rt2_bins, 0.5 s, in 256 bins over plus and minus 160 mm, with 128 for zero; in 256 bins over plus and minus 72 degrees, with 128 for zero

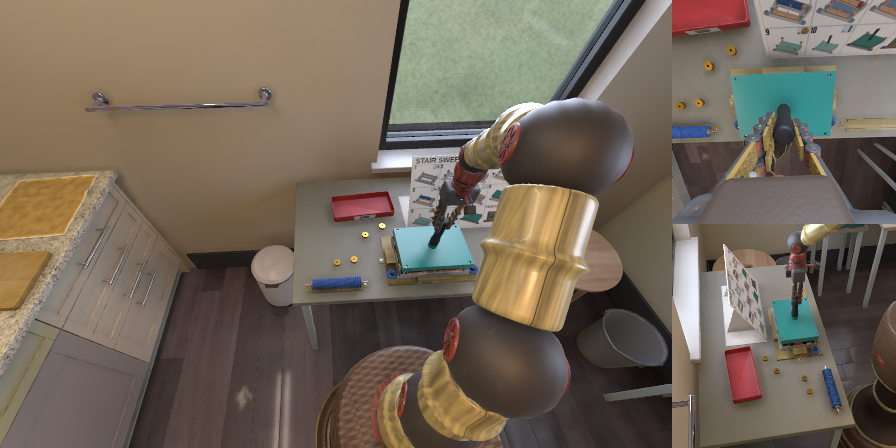R 487 -314 220, 0 0 -100, -20 -98 0, 27. Base. Camera 50 167 951, 58 -16 -80, -27 -96 0

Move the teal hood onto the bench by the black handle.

0 123 82 159 128 128 128 224 128 128 128
